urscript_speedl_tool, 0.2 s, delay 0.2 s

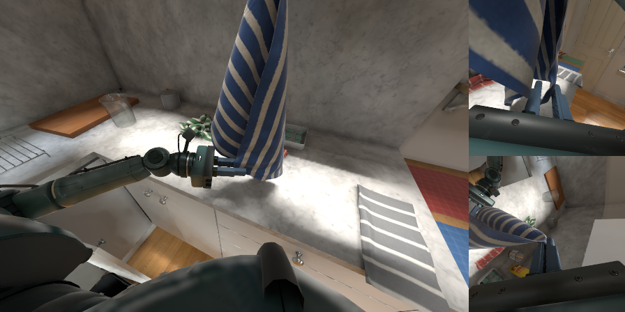R 66 -87 334, -66 55 51, -45 -83 31, 2. L 17 301 286, 99 11 1, 1 1 -100, 18. Base. Head 12 42. Camera 1358, 0 67 74, 100 0 0

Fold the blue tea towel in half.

speedl(in_tool([0.000, 0.000, 0.000, 0.00, 0.00, 0.00]), a=5) # right
rq_move(255) # right
speedl(in_tool([-0.002, 0.002, 0.000, 0.00, 0.00, 0.00]), a=5) # left
rq_move(212) # left
set_base([0.000, 0.000, 0.00])
set_head([0.00, 0.00])
